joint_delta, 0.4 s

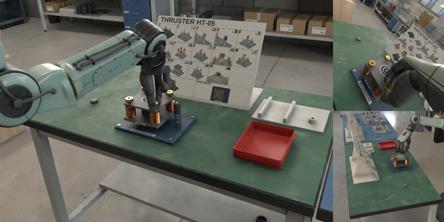R joints 0 10 89 24 -70 -43, 612 93 110, 1 -1 -100, 76 64 0, 30, tips 19 31 149, 31 80 150, 8 81 150, -13 48 80. Torso joints 824. Base. Camera 18 -589 565, 60 64 -47, 71 -71 -5

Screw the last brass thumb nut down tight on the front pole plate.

R534605351620341150501t500499500i500501500m500500500r500500500 B500500500
